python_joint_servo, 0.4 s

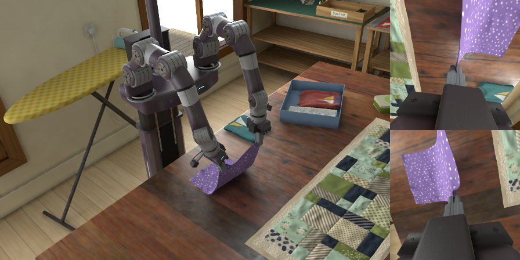R joints 0 41 39 75 43 33 -131, 475 -103 196, -1 37 -93, 100 5 1, 2. L joints -10 38 37 80 -4 24 -73, 463 124 196, 0 3 -100, -100 -4 0, 2. Torso joints 898. Base. Camera 1403 -884 1214, -67 48 -56, 63 77 -9
right.servo_j([-0.007, 0.719, 0.674, 1.310, 0.752, 0.579, -2.279])
right.gripper.move(0.002)
left.servo_j([-0.178, 0.666, 0.651, 1.397, -0.077, 0.428, -1.278])
left.gripper.move(0.002)
torso.move(0.898)
base.move(0.000, 0.000, 0.000)

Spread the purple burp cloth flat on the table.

right.servo_j([-0.007, 0.718, 0.674, 1.309, 0.753, 0.579, -2.279])
right.gripper.move(0.000)
left.servo_j([-0.179, 0.666, 0.651, 1.396, -0.078, 0.427, -1.275])
left.gripper.move(0.001)
